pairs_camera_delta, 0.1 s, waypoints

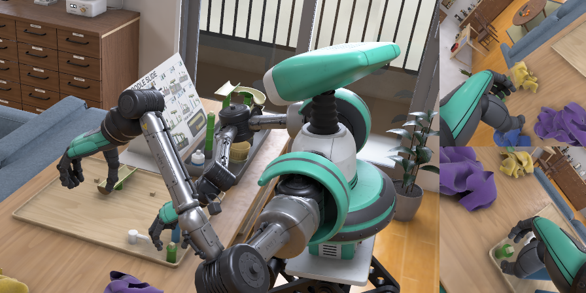R -121 246 1461, -9 88 47, -99 -3 -13, 45, tips 16 16 124, 24 77 125, 6 76 125, -10 40 66, -21 40 59. L -243 67 1114, -9 87 48, 94 23 -25, 50, tips 15 -14 124, 21 -79 126, 4 -80 125, -12 -80 122, -27 -82 109. Base. Camera 975, 9 -88 -47

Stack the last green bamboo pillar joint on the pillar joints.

R: position x=-1 y=+17 z=+9 rotation rx=-0.2 ry=-0.1 rz=+0.1 grip=-8 thumb thumb_x=-1 thumb_y=+4 thumb_z=+0 index index_x=+0 index_y=-5 index_z=+0 middle middle_x=+0 middle_y=-4 middle_z=+0 ring ring_x=+0 ring_y=+0 ring_z=+0 little little_x=+0 little_y=+1 little_z=-1 | L: position x=+1 y=+0 z=+0 rotation rx=-0.4 ry=+0.4 rz=+0.2 grip=+1 thumb thumb_x=+0 thumb_y=+1 thumb_z=+0 index index_x=+0 index_y=+0 index_z=+0 middle middle_x=+0 middle_y=+0 middle_z=+0 ring ring_x=+0 ring_y=+0 ring_z=+0 | base forward=+0 left=+1 turn_left=+0.0
